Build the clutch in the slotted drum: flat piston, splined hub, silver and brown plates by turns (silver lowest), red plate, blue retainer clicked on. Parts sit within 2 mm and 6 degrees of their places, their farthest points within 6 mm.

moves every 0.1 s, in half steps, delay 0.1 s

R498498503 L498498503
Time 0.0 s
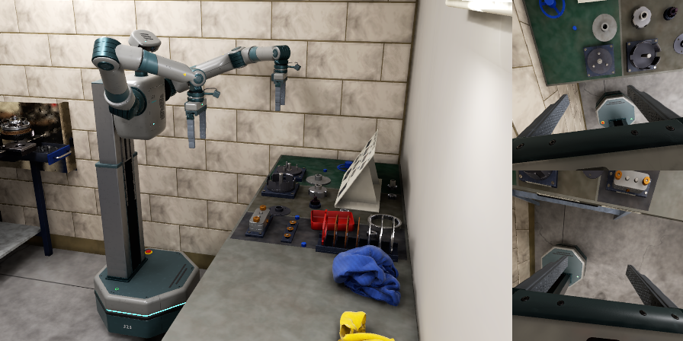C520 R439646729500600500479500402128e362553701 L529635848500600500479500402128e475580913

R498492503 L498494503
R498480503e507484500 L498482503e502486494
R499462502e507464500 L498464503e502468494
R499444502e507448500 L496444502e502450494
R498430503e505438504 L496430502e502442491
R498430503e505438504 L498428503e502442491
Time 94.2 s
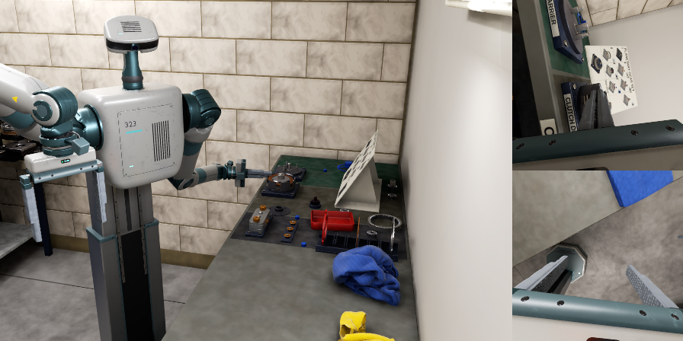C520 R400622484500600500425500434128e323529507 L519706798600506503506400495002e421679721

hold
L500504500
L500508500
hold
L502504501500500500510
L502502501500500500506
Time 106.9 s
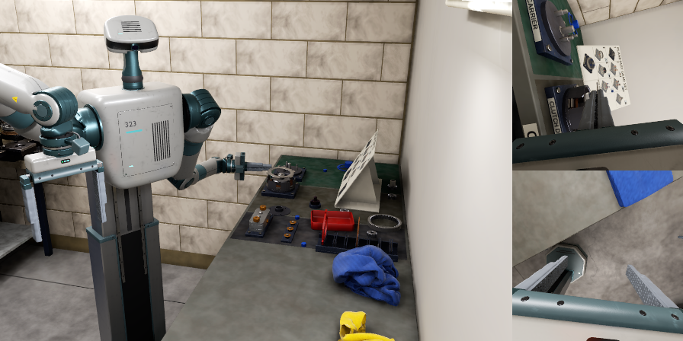C520 R400622484500600500425500434128e323529507 L518698798600504501504400495002e421679720

L498506499497498500500
hold
hold
hold
L500510503502500501500
L500522503503500502500
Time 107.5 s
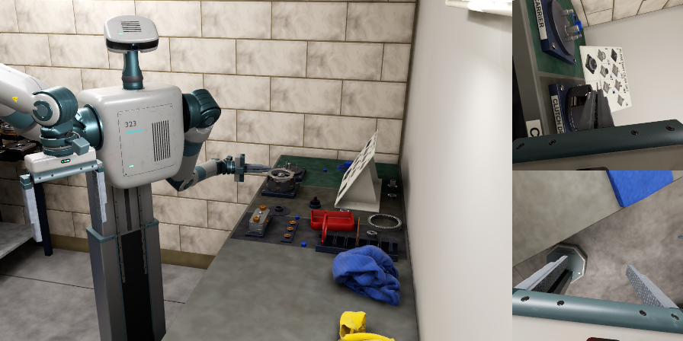C520 R400622484500600500425500434128e323529507 L518699798600505502505400496002e421679719

L503532502503500502500
L502534501502500504500
L502530501
L500524500
L500516500502500501500
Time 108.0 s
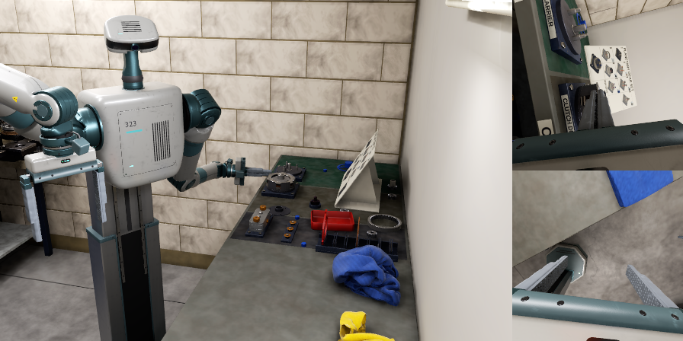C520 R400622484500600500425500434128e323529507 L518705798600507502507400494002e423680720

hold
hold
hold
L500498500500500500510
L500498500500500500506
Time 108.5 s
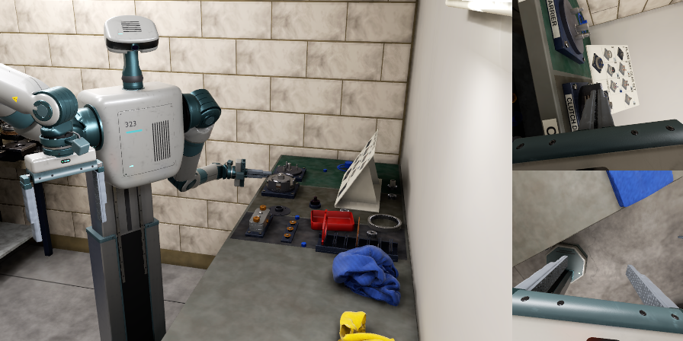C520 R400622484500600500425500434128e323529507 L518706798600507502507401493002e423680720

hold
L499500502
L498500503
L483496515
L470486530502504497506
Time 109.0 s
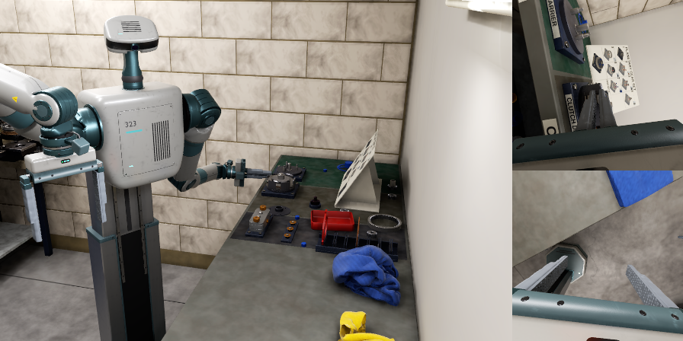C520 R400622484500600500425500434128e323529507 L518706799600507502507401493007e423680720

L463450535510512493500
L467412533517522488504
L483386515525530484500
L499382494531534483500
L525398461533536483500
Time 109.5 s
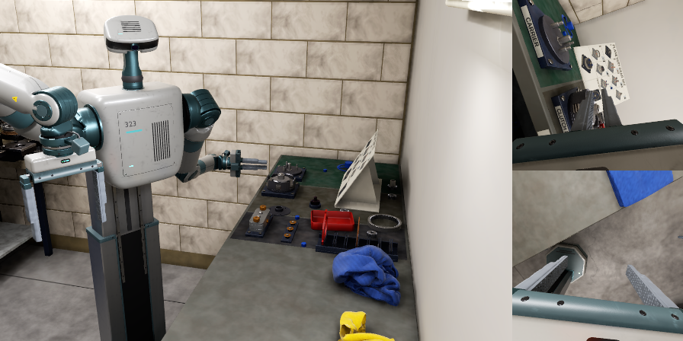C520 R400622485500600500425500434128e323529507 L513691803599500489498402481017e425671731

L546420430535536484500
L567442402535536484500
L577458385535536484500
L583466375537536485500
L585470371537536485500
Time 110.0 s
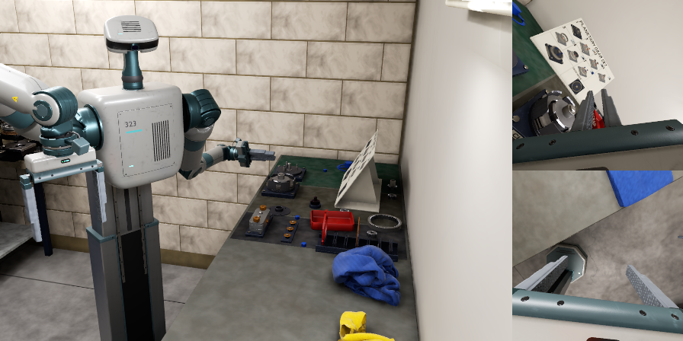C520 R400622484500600500425500434128e323529507 L525679785593495464481410461017e430672732

L585470371538536483500
L585472371538536483500e539518492
L584472373535536484500e544514495
L582474372535536484500
L581474371535536484500
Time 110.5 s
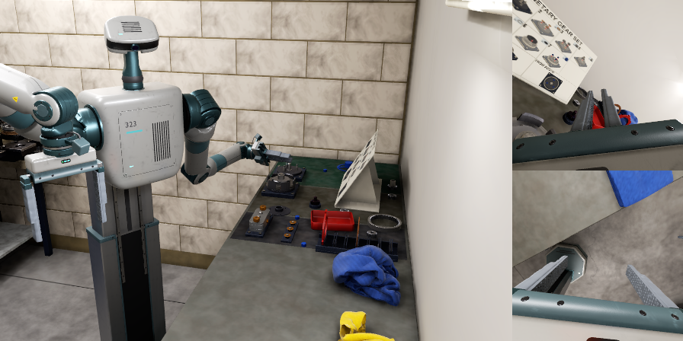C520 R400622484500600500425500434128e323529507 L542673760582498442461425447017e438676730

L581476371535536484500
L578474371533538483500
L576476370532538484500
L574476370531540483500
L574478370531540483500
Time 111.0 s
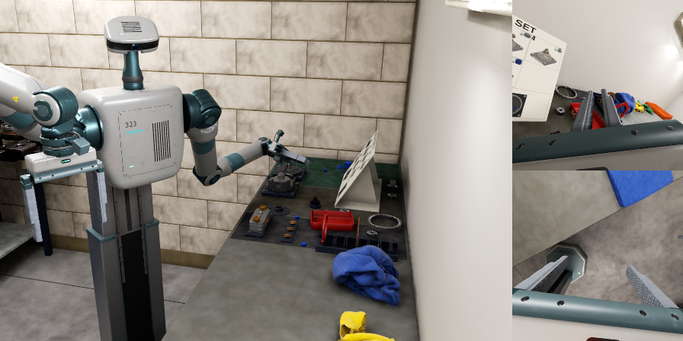C520 R401622484500600500425500434128e323529507 L557669734564505424439443445017e451677730

L571478370529542482500
L570480372528542483500
L568480371528542483500
L567480372528542483500
L566480374528542483500
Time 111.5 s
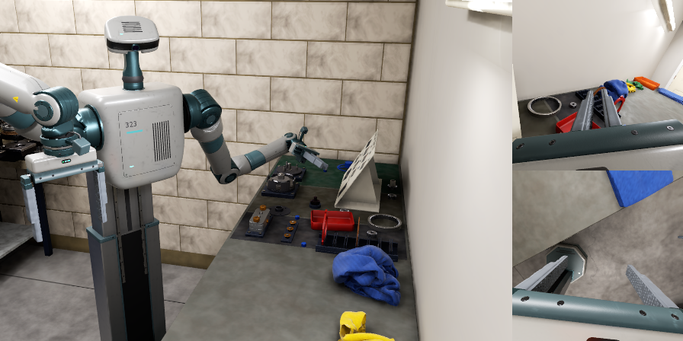C520 R401622484500600500425500434128e323529507 L571665708541515410419461456017e470675731

L564480373527542485500
L563482374525542484500
L564480376525542484500
L563480377526542482500
L565482378528542483500
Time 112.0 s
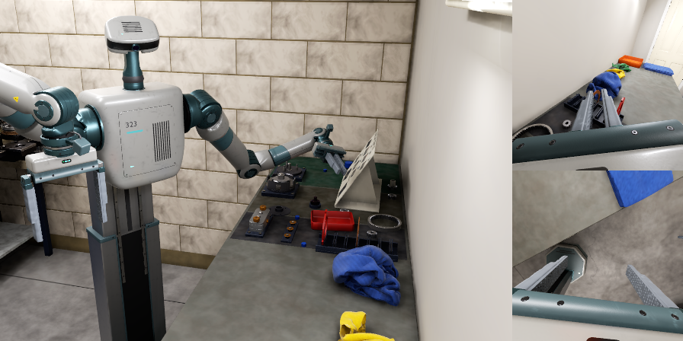C520 R401622484500600500425500434128e323529507 L585662682516527405405477477017e494667729

L562486382528542483500
L557496385528542483500
L545518398528540483500
L530542415529538482500
L511570436527536481500e562460472
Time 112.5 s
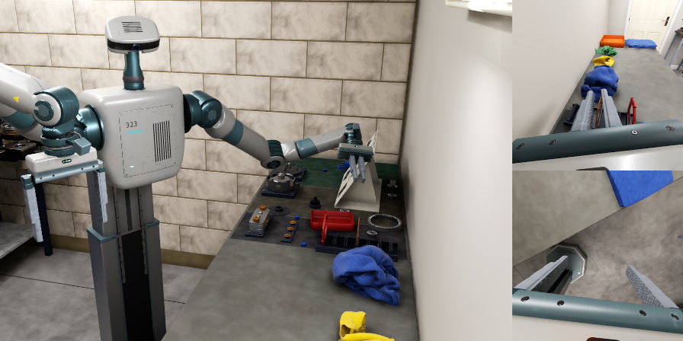C520 R401622484500600500425500434128e323529507 L596663660493544411401490503017e518654722

L498588453526534482500
L490592467522530484500
L488582476520524487500
L491562483516518489500
L491542488512512491500
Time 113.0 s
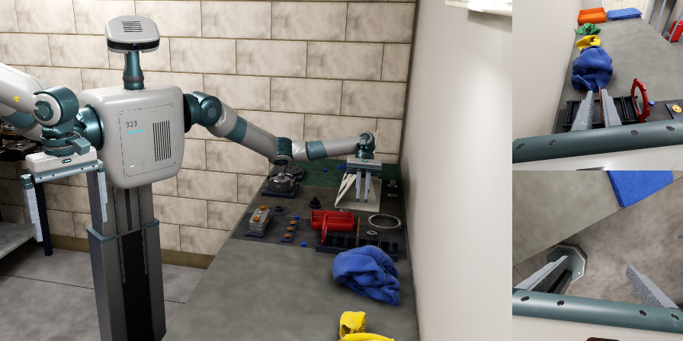C520 R401622485500600500425500434128e323529507 L595680653481558421403498522017e524651718

L495524494
hold
hold
hold
hold
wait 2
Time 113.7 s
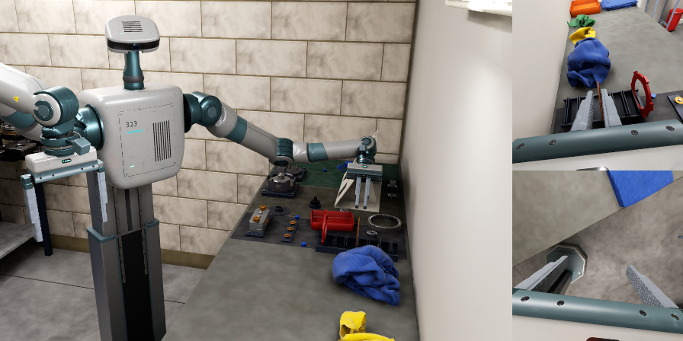C520 R401622484500600500425500434128e322529507 L595683652480561423403500525017e524651717

L496496499
L496494499
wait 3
L492508487
L488518476
L487528465
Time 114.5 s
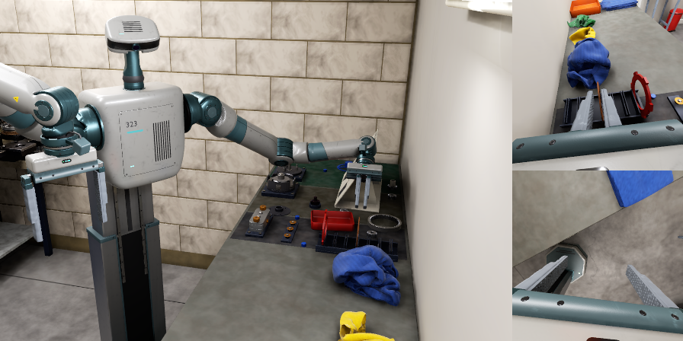C520 R401622485500600500425500434128e323529507 L594683651480561423403500525017e524652717

L486528462
L487522468
L489518474
hold
hold
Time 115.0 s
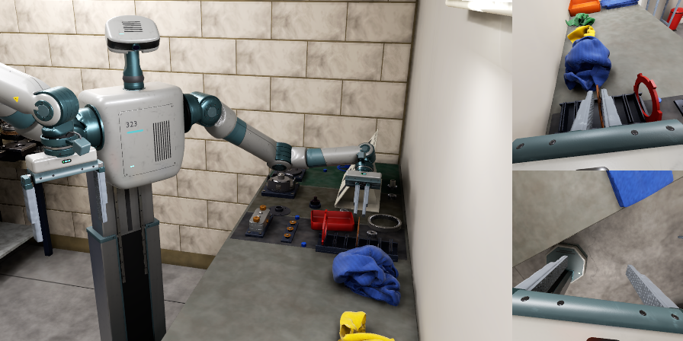C520 R401622484500600500425500434128e323529507 L592689644480561423403500525017e523656714

hold
L497498500500500500483
hold
hold
hold
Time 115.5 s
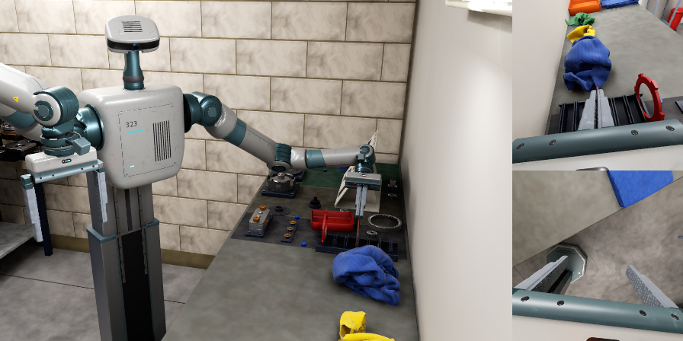C520 R401622484500600500425500434128e323529507 L592689644480561423403500525002e523656714

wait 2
L497470500
L497438500
L496396495499498502500
L494368488495496504500
L489358469487486508500
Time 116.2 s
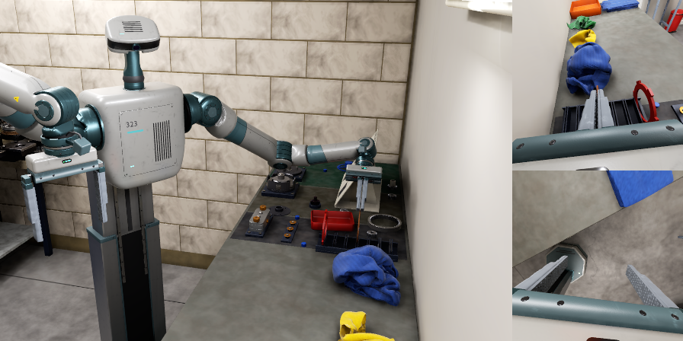C520 R401622485500600500425500434128e323529507 L592677643481561423403499524002e524652716

L485360451478478513500
L479376441471470518500
L477392445467466520500
L471416473467464520500
L465440506465462519500
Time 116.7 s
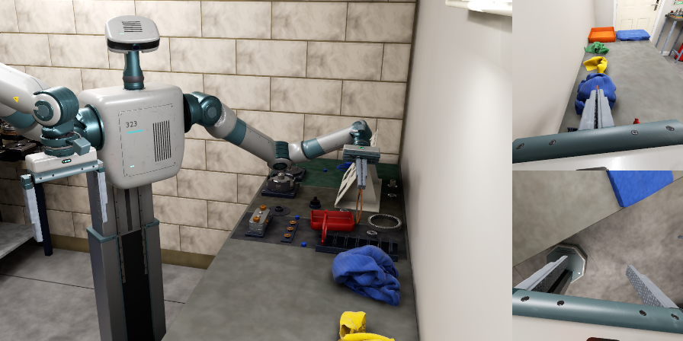C520 R401622484500600500425500434128e323529507 L589653634491545411401491505002e520657716

L458466556468462519500
L451488594468462519500
L450504622471462518500
L447516636472462517500e364564527
L448520641473462515500
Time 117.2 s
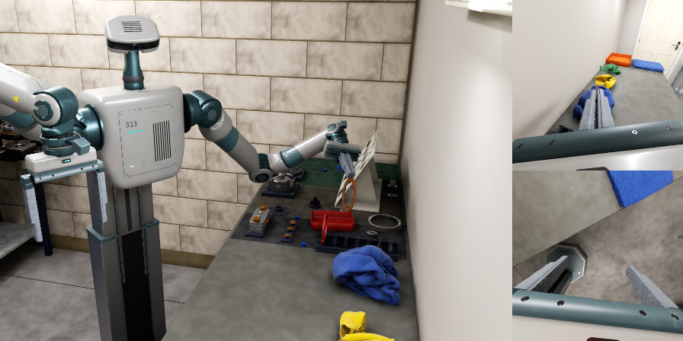C520 R401622485500600500425500434128e322529507 L581651650512526404404478482002e497672720

L447522643473464515500
L447522646475464516500
L447522646475464516500
L447524646475464516500
L447524646473462515500
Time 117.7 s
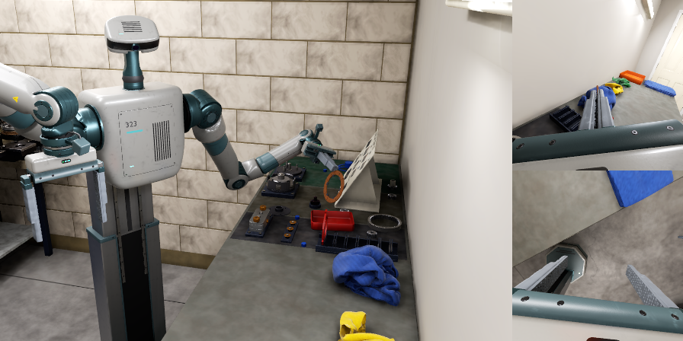C520 R401622484500600500425500434128e323529507 L571655679534512407415463464002e472680723

L447524646473464515500
L446524647473464515500
L444524646472464517500
L443526648471464515500
L443528648471466515500
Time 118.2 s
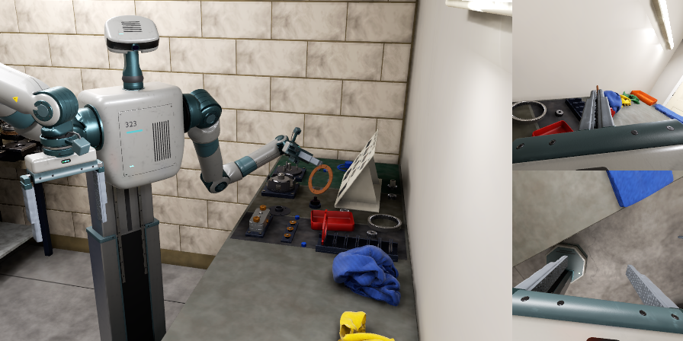C520 R401622484500600500425500434128e323529507 L561660708556501417430446452002e453683723

L441526646469466514500
L441528646468468516500
L440528645468468516500
L439528647466468515500
L437530646466468515500
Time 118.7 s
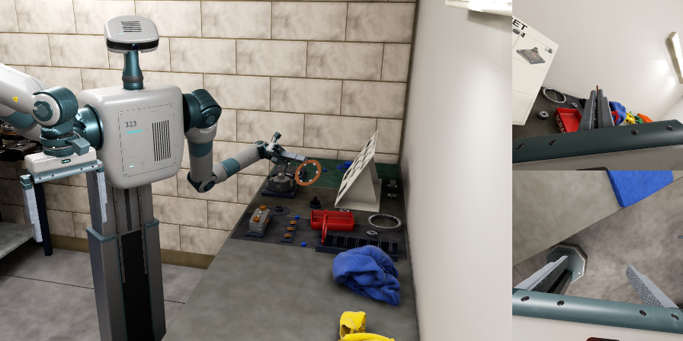C520 R401622484500600500425500434128e323529507 L549666737573492432448429452002e441682723

L435532644466470515500
L435532644465470516500
L434532646465472513500
L434532646463470515500
L434532646465470513500
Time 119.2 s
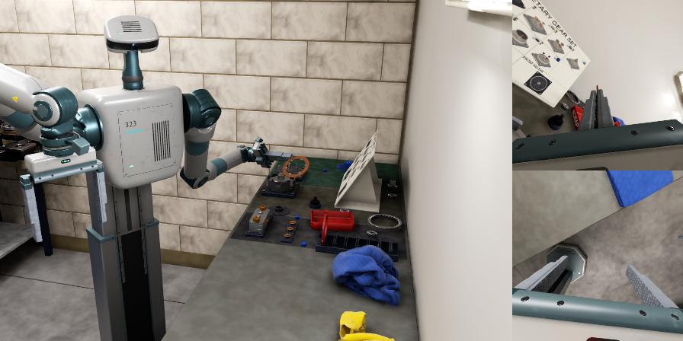C520 R400622484500600500425500434128e323529507 L537672766586486451465414462002e435678727

L435534644463470515500
L435536642463470515500
L438544634463470515500
L444554610462468517500
L453566582464466518500
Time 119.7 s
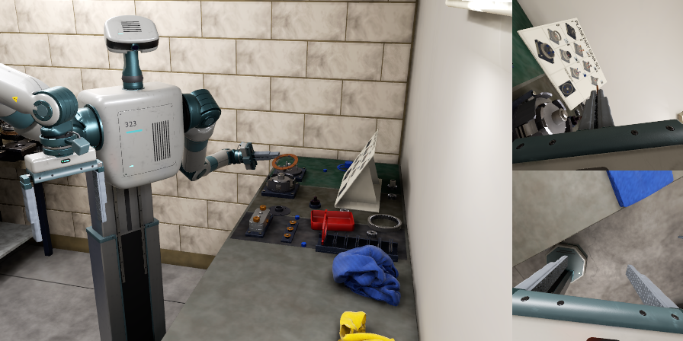C520 R400622485500600500425500434128e323529507 L524680793595486473480404479002e433672733

L466578547465466519500
L474584521468466519500
L483578502472470517500
L486568495478474513500
L489550494484482511500
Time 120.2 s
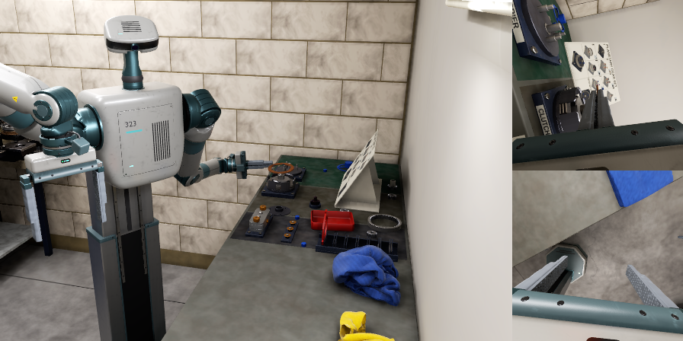C520 R400622484500600500425500434128e323529507 L519695798600495496495400497002e425678723

L492536497490488507500
hold
L498510499496496502500
hold
hold
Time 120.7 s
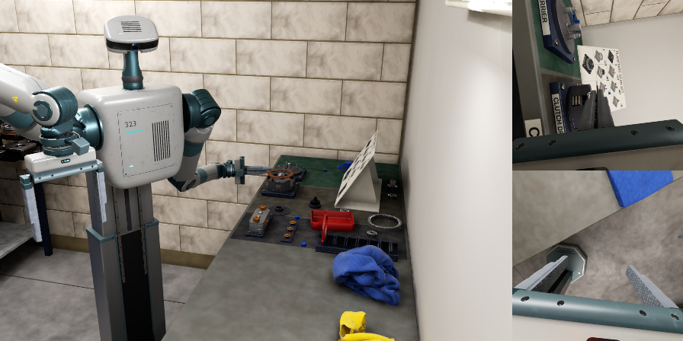C520 R400622485500600500425500434128e323529507 L518700798600498502498400502002e423680719

hold
hold
hold
L502500501
L503502502
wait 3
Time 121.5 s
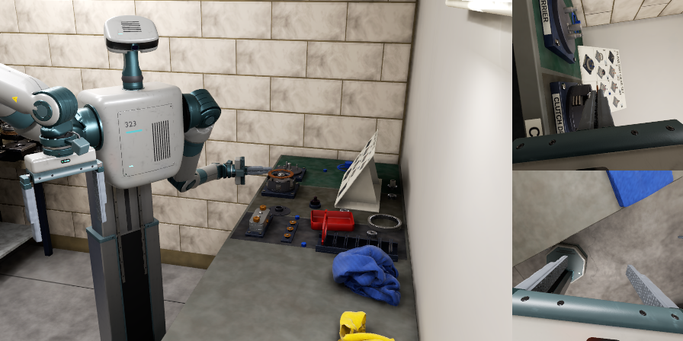C520 R400622484500600500425500434128e323529507 L519700798600498502498400502002e423680719

L499514502
L499528502
L499536502500500500500
L502532501
L503522500503500502500
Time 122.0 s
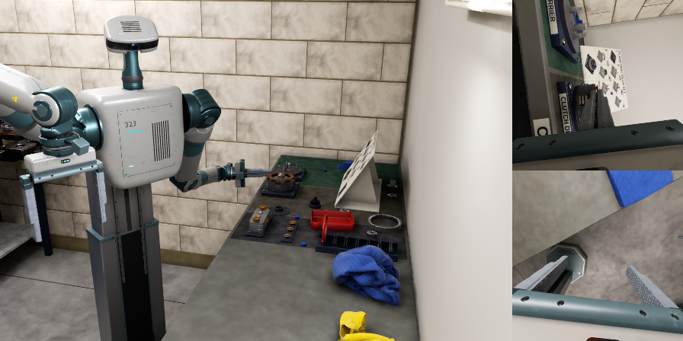C520 R400622484500600500425500434128e323529507 L518705798600498502498400502002e426681720

L504510498504500505500
hold
L501500498504500505500
L500496500507500508500
L500496500512500511500
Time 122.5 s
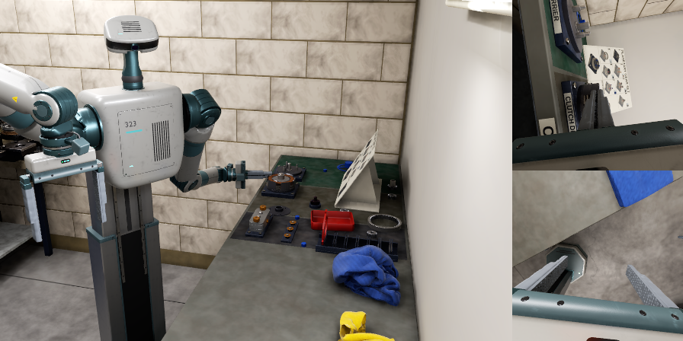C520 R400622484500600500425500434128e323529507 L519706798600502502502400499002e425681720

hold
hold
hold
L499498502
hold
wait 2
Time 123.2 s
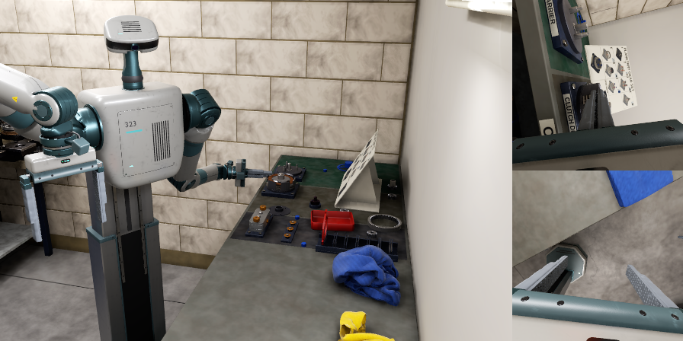C520 R400622484500600500425500434128e323529507 L519706798600506503506400494002e423680720

L500500500500500500510
L500500500500500500506
hold
hold
L498500503
L485496516
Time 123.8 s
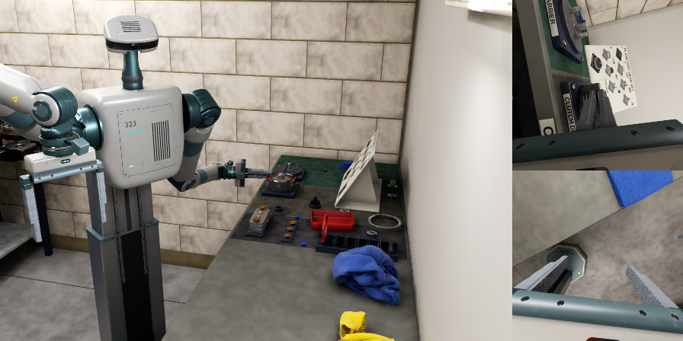C520 R400622484500600500425500434128e323529507 L519706798600506503506400494007e423680719

L470488530503502500506
L465452536511512496500
L469416531519522492504
L479388517525530487500
L493382500529534485500
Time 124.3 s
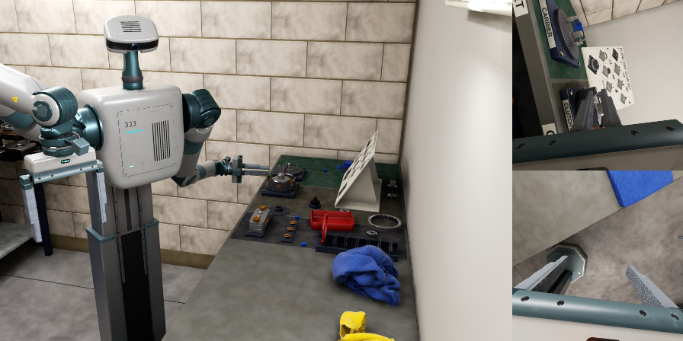C520 R400622484500600500425500434128e323529507 L514698803600503496502401488017e423673728

L509398469532536484500
L524416443534536485500
L537440415537536485500
L546454397538536486500e505508494
L552464386538534486500e505514486
